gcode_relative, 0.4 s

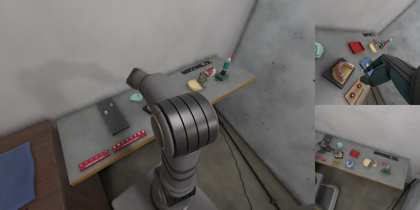R 378 -196 117, 0 -1 -100, 10 -99 1, 3, tips 13 28 105, 14 50 105, 6 37 53. Base. Head -39 48. Camera 1 109 608, 52 -43 -74, -63 -78 0

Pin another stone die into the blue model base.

G91 G1 X-21.5 Y-83.0 Z-26.2 A-0.1 B-0.3 C4.8 S0.0
